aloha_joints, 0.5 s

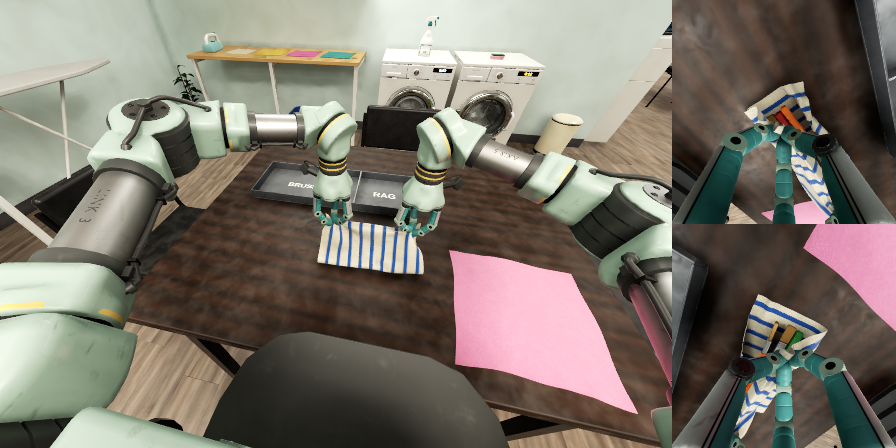R joints 89 20 -84 81 -131 117 20, 562 -84 109, 0 1 -100, -100 -2 0, 0, tips 0 -4 147, 7 8 147, -7 4 141. L joints 101 24 -104 85 -109 98 31, 556 116 109, 1 0 -100, 100 2 1, 2, tips 0 4 147, 9 -8 147, -8 -5 141. Torso joints 243. Base. Camera 107 17 537, 70 14 -70, 20 -98 0
[1.763, 0.414, -1.812, 1.480, -1.911, 1.706, 0.536, 0.01, 0.000, 0.004, 0.147, 0.009, -0.008, 0.147, -0.008, -0.005, 0.141, 1.558, 0.345, -1.464, 1.408, -2.289, 2.041, 0.352, 0.00, 0.000, -0.004, 0.147, 0.007, 0.008, 0.147, -0.007, 0.004, 0.141, 0.243, 0.000, 0.000, 0.000]

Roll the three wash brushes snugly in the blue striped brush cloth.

[1.754, 0.529, -1.771, 1.893, -1.978, 1.703, 0.846, 0.01, 0.000, -0.011, 0.138, -0.009, 0.005, 0.135, -0.006, -0.003, 0.140, 1.488, 0.456, -1.401, 1.835, -2.338, 2.120, 0.617, 0.00, 0.000, 0.009, 0.138, -0.010, -0.005, 0.135, -0.004, 0.002, 0.139, 0.243, 0.000, 0.000, 0.000]
